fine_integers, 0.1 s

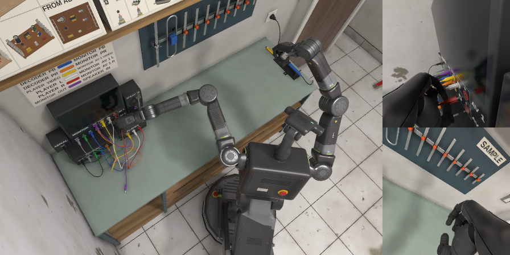R 500 58 529, 0 0 -100, 87 50 0, 8, tips 18 31 106, 18 64 108, 7 43 74, -10 40 66, -22 39 60. L 240 823 185, 23 50 -84, 64 -72 -26, 0, tips 18 -36 106, 19 -57 108, 7 -45 63, -10 -43 56, -22 -42 51. Base. Camera -452 435 1604, 45 -1 -89, 11 -99 6
49990,5772,52932,15727,27189,-3,797,1751,3057,10620,1795,6380,10797,661,4329,7434,-987,4013,6636,-2155,3905,5991,23958,82266,18507,-25213,-8628,-5449,18,1813,-3594,10612,1941,-5705,10781,659,-4520,6254,-992,-4305,5585,-2186,-4199,5051,0,0,0

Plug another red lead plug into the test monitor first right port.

50020,5790,52901,15731,27194,-14,836,1757,3085,10591,1806,6388,10808,661,4332,7446,-988,4017,6646,-2132,3906,5955,24135,82603,18060,-24885,-9143,-5427,0,1814,-4494,10105,2047,-4834,10316,661,-4522,6246,-1004,-4328,5576,-2150,-4201,5042,9,-3,-3
